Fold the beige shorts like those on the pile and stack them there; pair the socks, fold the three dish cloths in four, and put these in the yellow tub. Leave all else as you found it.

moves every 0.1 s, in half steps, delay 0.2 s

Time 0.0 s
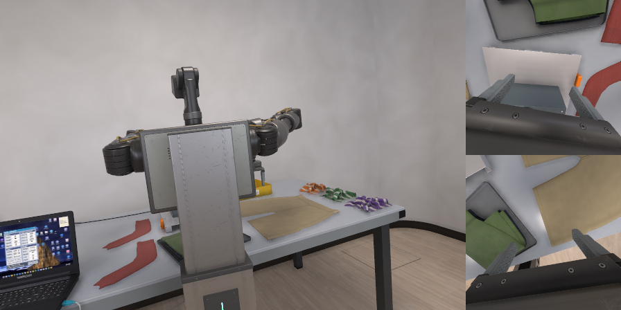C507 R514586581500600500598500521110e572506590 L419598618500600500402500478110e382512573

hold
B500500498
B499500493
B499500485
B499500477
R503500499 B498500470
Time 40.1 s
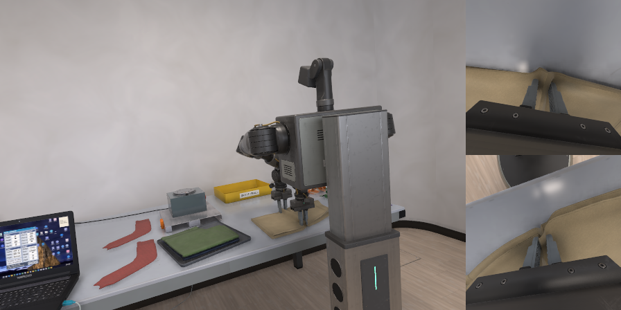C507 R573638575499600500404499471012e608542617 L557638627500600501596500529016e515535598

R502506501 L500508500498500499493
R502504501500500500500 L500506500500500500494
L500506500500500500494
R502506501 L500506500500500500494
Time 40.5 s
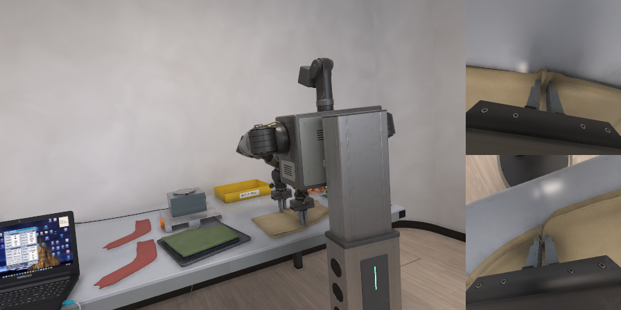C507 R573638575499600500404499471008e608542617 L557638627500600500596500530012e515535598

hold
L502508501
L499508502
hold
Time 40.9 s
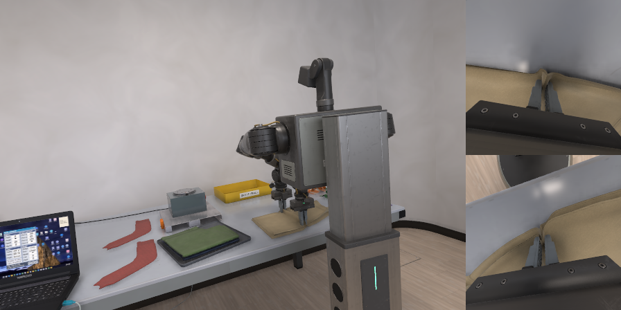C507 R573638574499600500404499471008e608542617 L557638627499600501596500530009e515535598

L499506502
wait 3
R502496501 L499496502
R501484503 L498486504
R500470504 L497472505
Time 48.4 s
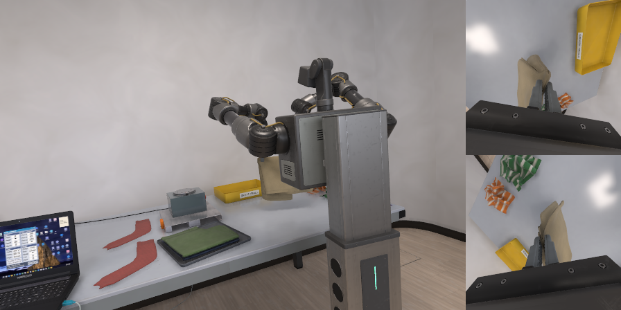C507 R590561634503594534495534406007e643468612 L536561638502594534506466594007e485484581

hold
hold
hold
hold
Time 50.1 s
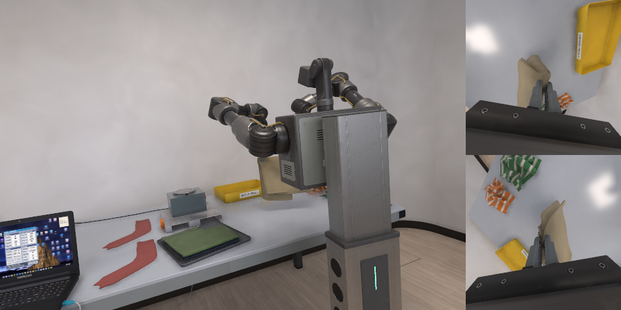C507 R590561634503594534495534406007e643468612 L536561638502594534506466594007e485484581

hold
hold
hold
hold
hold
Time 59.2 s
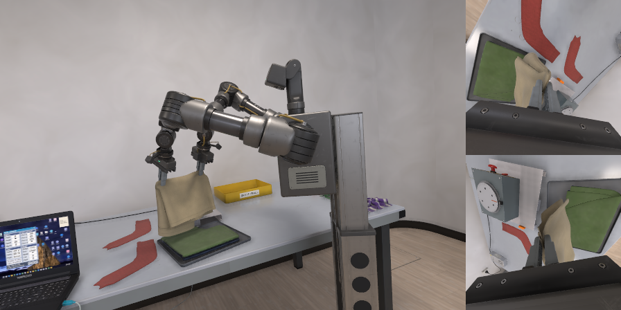C507 R451561579472592528566540436007e497465605 L414560541472592528434460564007e459489467

R502498538502514501500 L482496558504516502500
R504498539501516503500 L482496558503514503500
R504496539503516503500 L482496558503514503500
R505496537503514503500 L485496557503514503500
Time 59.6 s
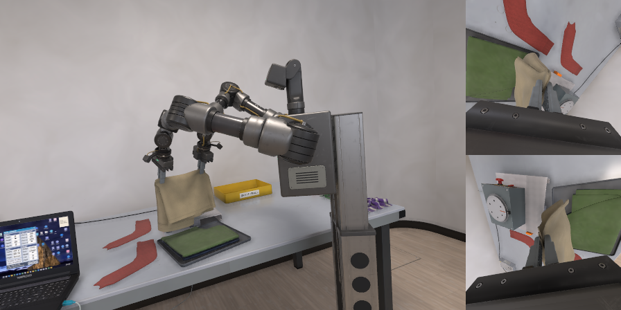C507 R452560586473591532559542431007e498465607 L411560552474591532441459569007e461491476

R504496530501512503500 L487498542503512503500
R503498521501508503500 L490498531503508503500
R502498510502504501500 L495496515
hold
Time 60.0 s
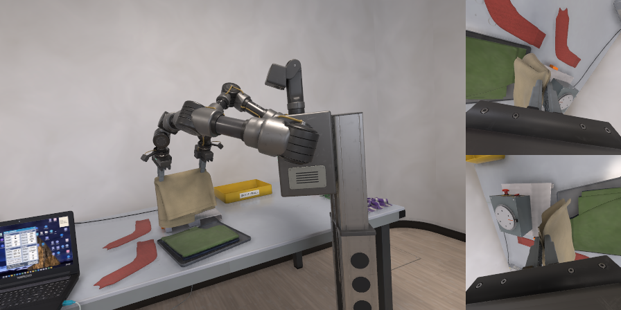C507 R452560594475590536551544426007e500466611 L407560563475590536449457574007e466496491

R501498498
hold
hold
hold
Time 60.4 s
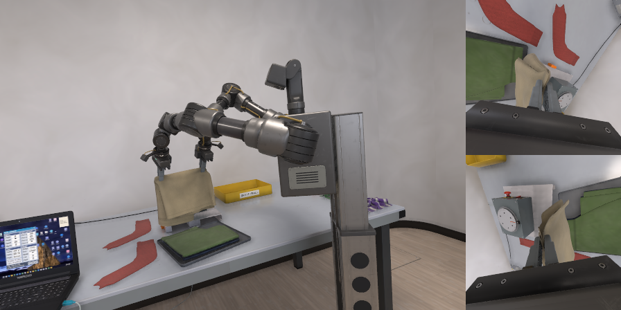C507 R452560595475590537550544426007e500466611 L407560564475590537450456574007e466496492

hold
R498498499
L501498498500502500500
hold
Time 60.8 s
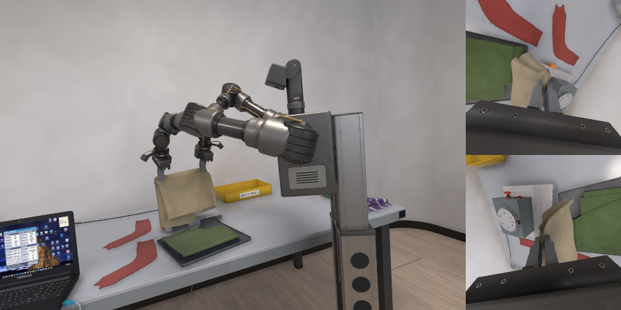C507 R452560595475590537550544426007e500466611 L407560565475590537450456574007e466496492

L500498500
hold
hold
hold
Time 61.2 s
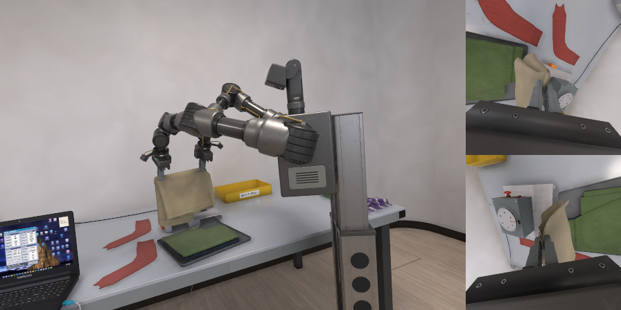C507 R452560595475590537550544426007e500466611 L407560564476590537450456575007e466496492

hold
hold
hold
hold
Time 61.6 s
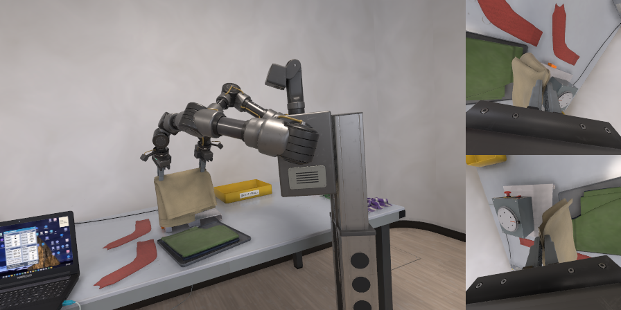C507 R452560595475590537550544426007e500466611 L407559565476590537450456575007e467496492

hold
hold
hold
hold
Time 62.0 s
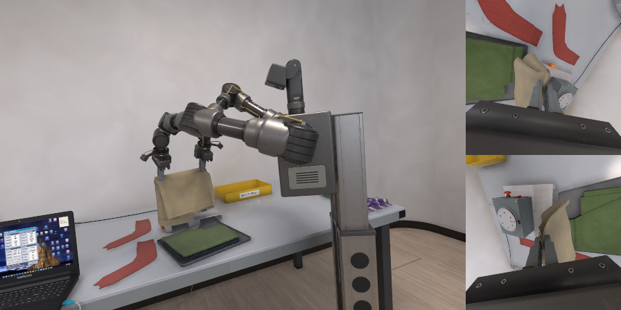C507 R452560595475590537550544426007e500466611 L407560565476590537450456575007e467496492

hold
hold
hold
hold
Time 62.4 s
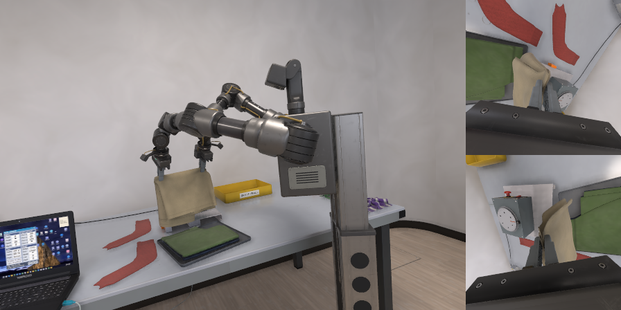C507 R452560595475590537550544426007e500466611 L407560565476590537450456575007e467496492

hold
hold
hold
hold
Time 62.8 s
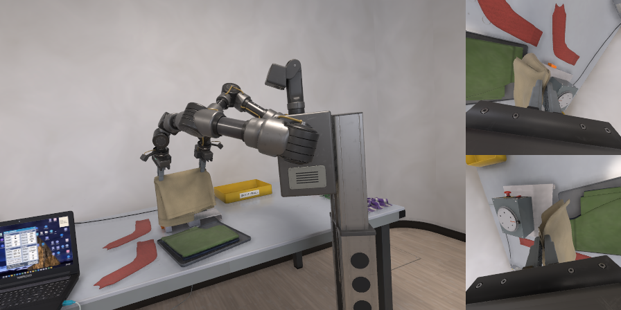C507 R452560595475590537550544426007e500466611 L407560565476590537450456575007e467496492

hold
hold
hold
hold
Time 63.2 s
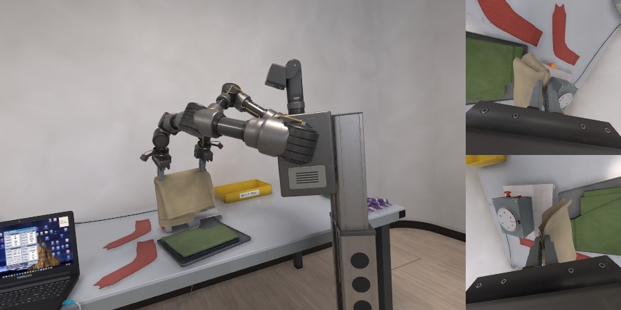C507 R452560595475590537550544426007e500466611 L407560565476590537450456575007e467496492

hold
hold
hold
hold
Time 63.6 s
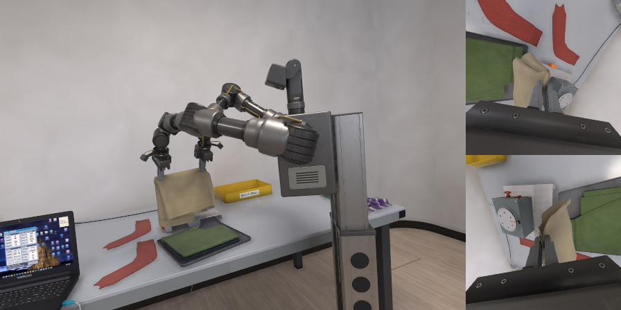C507 R452560595475590537550544426007e500466611 L407560565476590537450456575007e467496492

hold
hold
hold
hold
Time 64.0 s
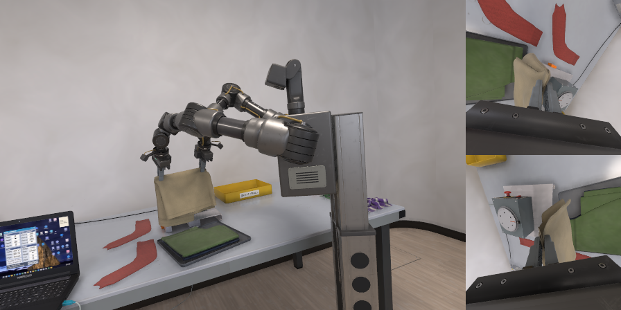C507 R452560595475590537550544426007e500466611 L407560565476590537450456575007e467496492

hold
hold
hold
R497508505 L496508505
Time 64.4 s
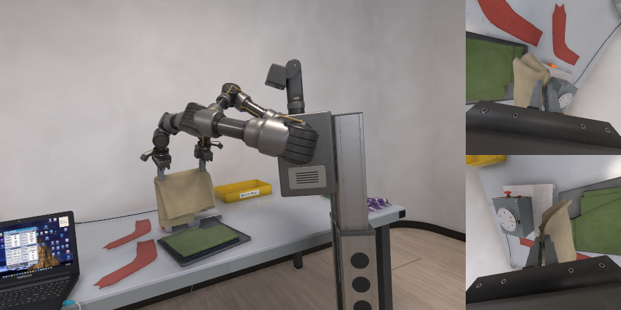C507 R452560595475590537550544426007e500466611 L407560565476590537450456575007e467496492

R492518512 L490518511
R488530516500502500500 L486530516
R489536515 L486538516
R497538505 L493540506
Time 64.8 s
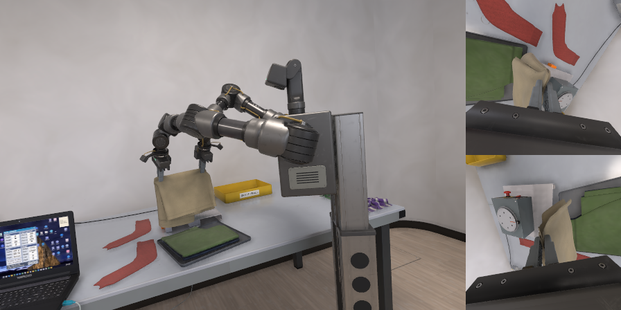C507 R451561596475590537550544426007e499468612 L406561565476590537450456575007e467499494

R504536495 L501538494
R511536481502500501500e480516486 L508536482501498503500
R517536473e478514476 L514536474
R519534469504500502500e476512471 L519534469504500502500
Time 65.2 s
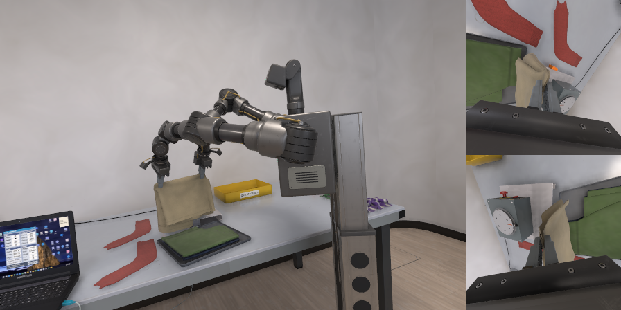C507 R450569598476590537550544425007e496473613 L404569567476590537450456575007e467505497

R520532472e477514474 L519532469
R521530470e478514472 L521530470
R522528471 L522526471e480498449
R523526469502500501500 L523524469502500501500e480498449
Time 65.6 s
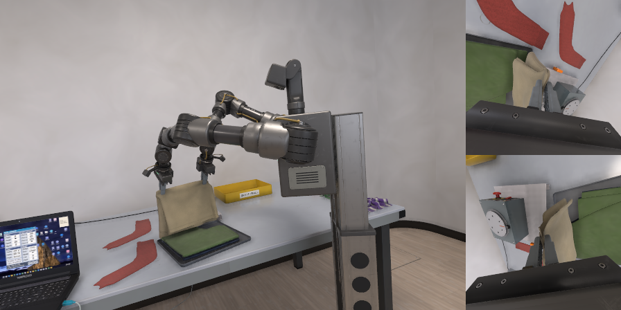C507 R453576592475589538549546426007e491476607 L407576562475589538450454574007e460505484

R524524467 L523524464
R523524464 L523524464502500501500
R520524465 L520524465
R521526468502500501500 L521526468
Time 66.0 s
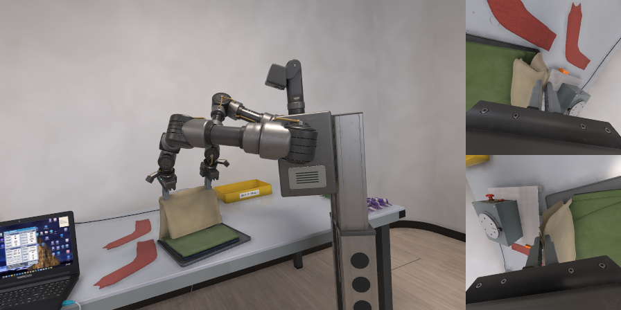C507 R458582586474589539549546426007e486479601 L412582556474589538450454573007e456506474

R521528470 L521528470
R521530470 L521530470501500503500
R521530470501502503500 L521532470
R520532472 L518532471502502501500
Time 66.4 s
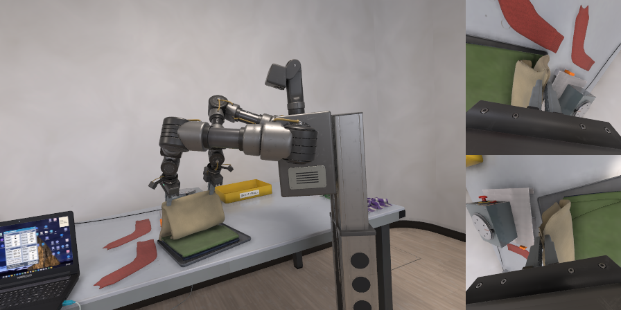C507 R462587580474588539549547427007e482483593 L416587549474588539451453573007e453508466

R520532472502500501500 L517532473502502501500
R517532473502500501500 L519534474502500501500
R519532474502500501500 L518534475
R519534474502500501500 L519534474502500501500
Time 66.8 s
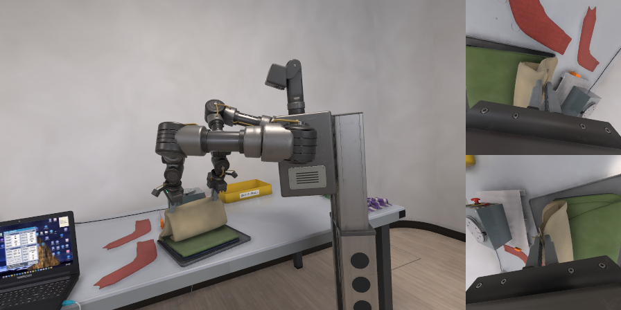C507 R466594574473588540548548427007e478488585 L420594543473588540452452573007e451511459

R518534475502500501500 L516534474504500502500e496516471
R516536474 L516534474e496518476
R516536474502500501500 L516536474
R517536477 L518536475
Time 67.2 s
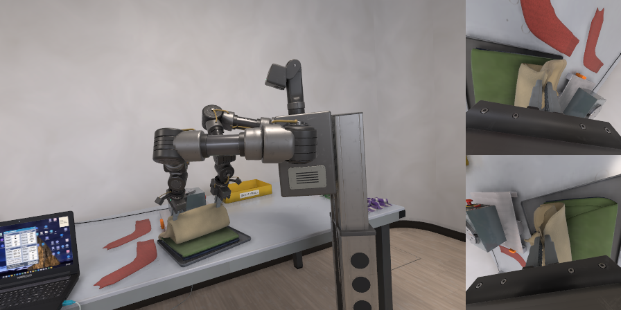C507 R469601568473587541548550428007e475495576 L424601538472587541452450572007e450516453

R517536477502500501500 L515536476501500503500
R515536476e495536458 L515538476
R515536476501500503500e496536456 L515538476
R517536477e498534457 L515536476
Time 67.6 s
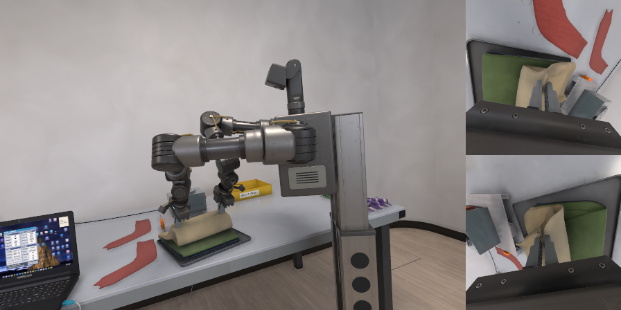C507 R473608564472586542548550428007e473503568 L427608533472586542452449572007e450520448

R518536475e499536460 L516536474502500501500
R516536474502500501500e500540462 L518536475
R517534473e502542461 L517534473502500501500
R517534473502500501500e504542462 L519532474
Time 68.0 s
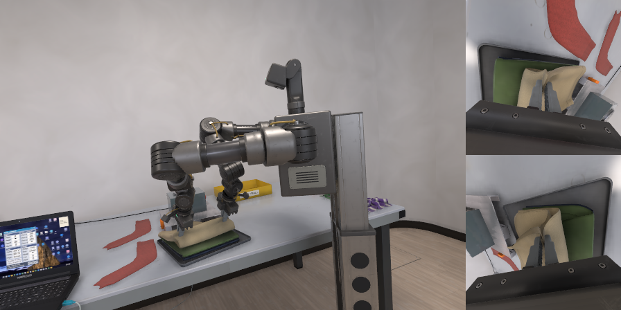C507 R476617558471586543547551428007e473512558 L430617528471586542452448571007e450527443

R520532472502500501500e506536459 L518532471502500501500
R521530470 L521532470
R521528470 L518528471
R518524475 L516524474
